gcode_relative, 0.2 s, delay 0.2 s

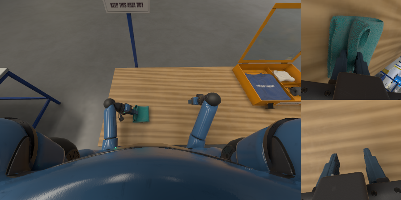R 460 -322 131, 44 1 -90, 2 -100 0, 50. L 405 118 38, 1 -67 -74, 2 -74 67, 18. Base. Head 0 60. Camera 97 0 788, 50 0 -87, 0 -100 0

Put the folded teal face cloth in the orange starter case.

T2 G91 G1 X-0.3 Y4.6 Z-0.2 A0.0 B0.0 C-0.2 S24.4
